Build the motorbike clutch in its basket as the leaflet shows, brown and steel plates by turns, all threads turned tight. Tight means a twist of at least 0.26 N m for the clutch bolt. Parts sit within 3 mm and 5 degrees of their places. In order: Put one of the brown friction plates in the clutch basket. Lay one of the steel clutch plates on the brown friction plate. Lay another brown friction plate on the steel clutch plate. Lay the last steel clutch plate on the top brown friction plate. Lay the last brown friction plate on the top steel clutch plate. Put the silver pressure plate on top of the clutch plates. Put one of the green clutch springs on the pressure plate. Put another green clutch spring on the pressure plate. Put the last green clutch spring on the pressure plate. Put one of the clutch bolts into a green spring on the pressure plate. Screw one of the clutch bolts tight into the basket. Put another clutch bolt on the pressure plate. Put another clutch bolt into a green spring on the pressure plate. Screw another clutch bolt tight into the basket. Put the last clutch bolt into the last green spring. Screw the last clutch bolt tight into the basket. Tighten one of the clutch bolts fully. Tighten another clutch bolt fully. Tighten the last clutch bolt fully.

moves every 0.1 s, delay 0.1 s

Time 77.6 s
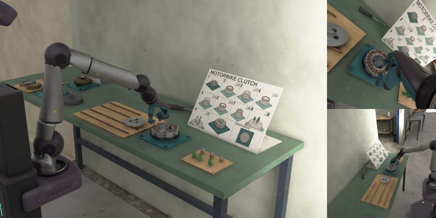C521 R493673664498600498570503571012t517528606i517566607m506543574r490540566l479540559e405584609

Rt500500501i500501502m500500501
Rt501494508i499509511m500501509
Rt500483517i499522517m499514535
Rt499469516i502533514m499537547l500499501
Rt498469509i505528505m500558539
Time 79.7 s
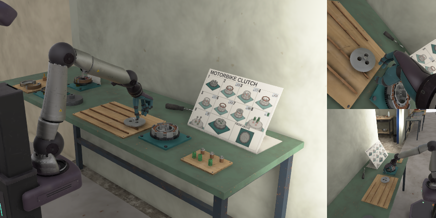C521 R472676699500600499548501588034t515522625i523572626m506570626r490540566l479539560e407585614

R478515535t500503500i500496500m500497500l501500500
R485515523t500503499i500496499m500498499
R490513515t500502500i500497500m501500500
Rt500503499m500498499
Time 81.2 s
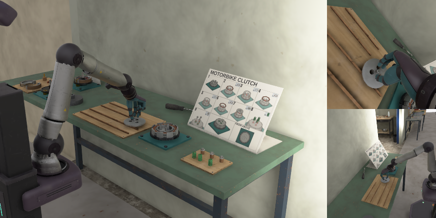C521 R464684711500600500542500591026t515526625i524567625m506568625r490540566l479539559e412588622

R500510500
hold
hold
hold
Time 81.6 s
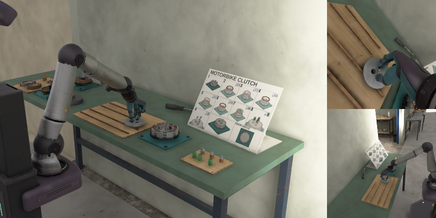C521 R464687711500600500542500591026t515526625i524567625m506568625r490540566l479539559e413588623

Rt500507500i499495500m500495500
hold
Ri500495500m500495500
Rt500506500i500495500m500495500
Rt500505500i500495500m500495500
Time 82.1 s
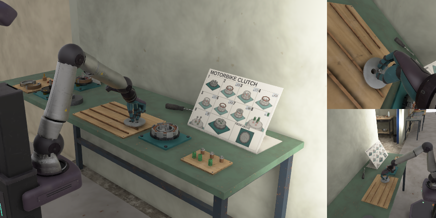C521 R464687711500600500542500591015t515532625i523562625m506563625r490540566l479539559e413588623

Rt500506500i500494500m500495500
Rt500501499i500494500m500495500
Rt500504498i500499499m500499499
Rt501511496i499497498m500496497r500501499l500500499
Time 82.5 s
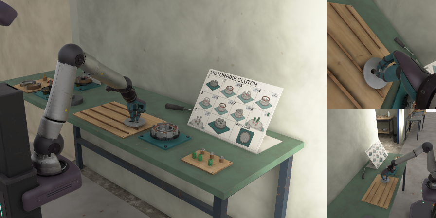C521 R464687711500600500542500591008t515535625i524557626m506559626r490540566l479539559e413588623

Rt502520493i498494497m499493496r500500497l500500497
Rt502523492i498491497m499490496
Rt502521493m499490496r500500497l501500497
Ri498490496r500500497l501501497
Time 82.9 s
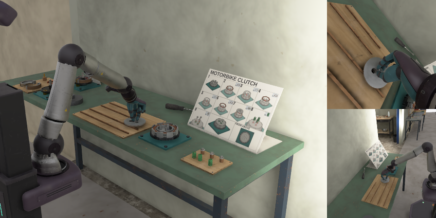C521 R464687711500600500542500591005t516538624i524557625m506558625r490540563l479539557e413588623

Rt501519492m500490495
Rr500500497l500500498
Rt501519492r500500497l500500498
hold
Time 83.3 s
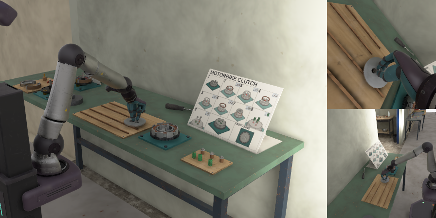C521 R464687711500600500542500591004t516538624i524557625m506558625r490540560l479540554e413588623

R500500499
R500498499r500501498l500501499
R502492497
R505484494
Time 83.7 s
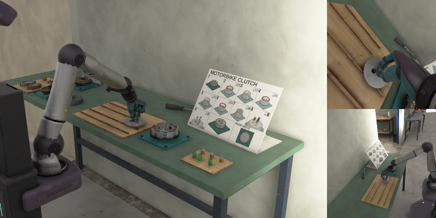C521 R464687711500600500542500591004t515538624i524557625m506558625r491540558l479540552e413588623

R510476489r499502499l500501499
R517469482500501500500
R525468474500504500500
R532471466500507500500
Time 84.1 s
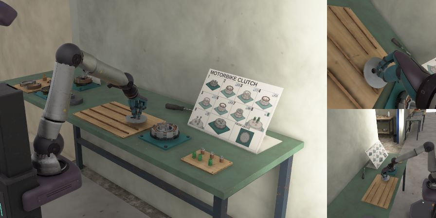C521 R467680709500600500542500591004t515538624i524557625m506558625r490542556l478541551e411587620

R538477459500511500500
R543483454500515500500
R545488451500517500500
R547491451500518500500
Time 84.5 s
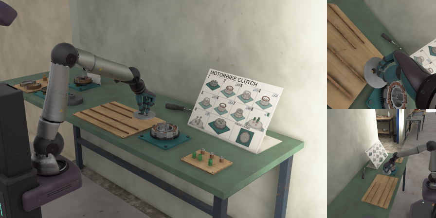C521 R478672697500600500551500586004t515538624i524557625m506558625r490542556l478541551e409586615

R544493453500516500500
R540495458500514500500
R533498464500510500500
R526501472
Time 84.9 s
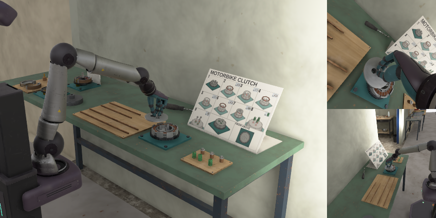C521 R493669682500600500566500575004t515538624i524557625m506558625r490542556l478541551e409586613

R519503479
R513504486
R507503491
hold
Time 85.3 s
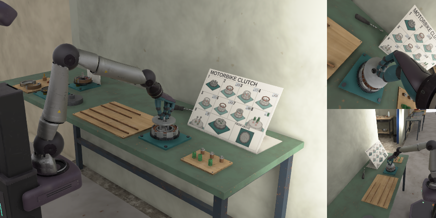C521 R500669674500600500570500571004t515538624i524557625m506558625r490542556l478541551e412586612

hold
hold
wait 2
R500502500499499499500
R500504500499498498500t500518493m500489495r500501500
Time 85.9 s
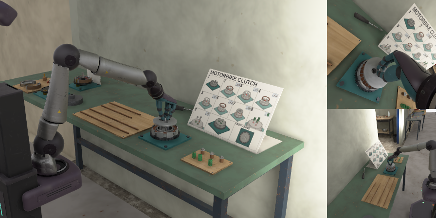C521 R501670673500600500570500571004t515538624i524557625m506558625r490542556l478541551e412586612

R500507500499497498500
R499508500
R499508499
R500506499
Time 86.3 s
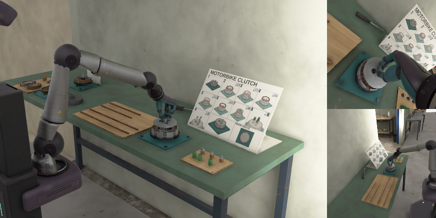C521 R501672673502600499568500573005t515538624i524556625m507559625r490543556l478541551e413586612

R500505499
hold
hold
R500502499
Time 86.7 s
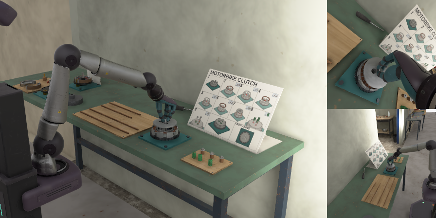C521 R501672673502600499568499573005t515538624i524556625m507558625r490543556l478541551e413586612

R500500499
R500501500
R500503500
R500503500500498500500
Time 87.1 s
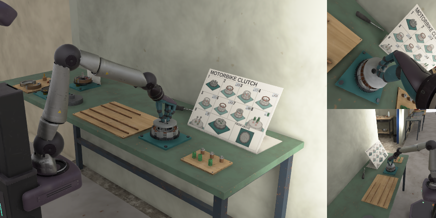C521 R501672673502600499568499573005t515538624i524556625m507559625r490543556l478541551e413586612

R500503500500497500500
hold
R499502499500499500500
R499502499500502500500
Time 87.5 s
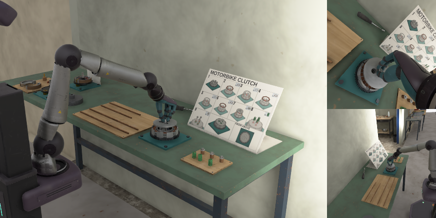C521 R501672673502600499566500575005t515538624i524556625m507558625r490543556l478541551e413587612

R499502499500503500500
R499503499500504500500
R499502498
hold
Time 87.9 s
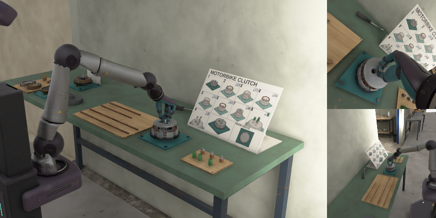C521 R501672673502600499568499573005t515538624i524556625m507559625r490543556l478541551e413586612

R500502498500500500500t502519493i498492497m499488494
R501501499500498500500
R501500499500496500500
R501500500
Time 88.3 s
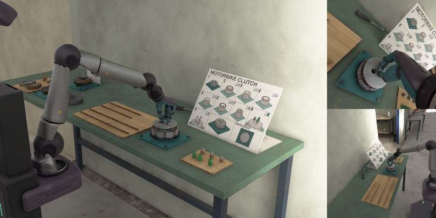C521 R501673673502600499568500573005t515538624i524556625m507559625r490543556l478541551e413586612

hold
hold
R500500501501502500500
R499501500
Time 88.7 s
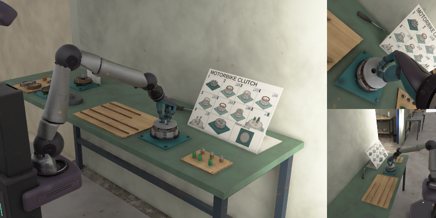C521 R501672673502600499566500575005t516538624i524556625m507558625r490543556l478541551e413587612

R499502500
hold
hold
hold
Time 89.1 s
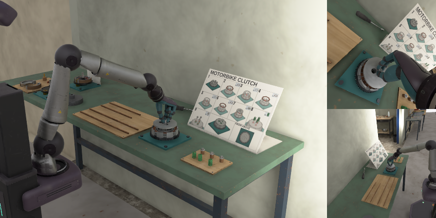C521 R501673673502600499568499573005t516538624i524556625m507558625r490543556l478541551e413587612

hold
R499504500
R500507500
R500512500
R500513500
R500512500
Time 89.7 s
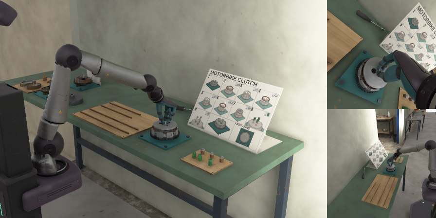C521 R501675673502600499568499574005t516538624i524557625m507558625r490543556l478541551e414587612

R500509500
hold
hold
hold
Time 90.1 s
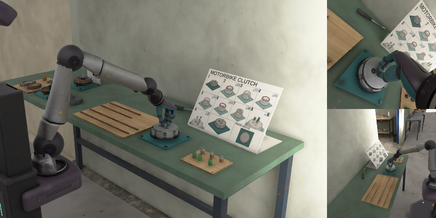C521 R502677673502600499568499573005t516537625i524556625m507558625r490543556l478541551e415587613

R499503500t500515495i499494498m499492496
Rt500505499i500498500m500497499
Rt500499500i500501500m500501500
Rt500497500i500504500m500504500
